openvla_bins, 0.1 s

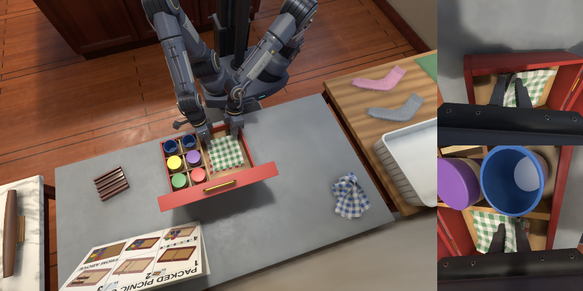R -44 -12 953, 27 66 70, -27 -65 71, 16. L 67 -46 964, 3 73 69, 27 65 -71, 16. Base. Camera 1730, -2 -38 -93

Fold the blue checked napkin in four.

127 127 126 128 128 128 37 128 127 127 128 128 128 38 128 128 128
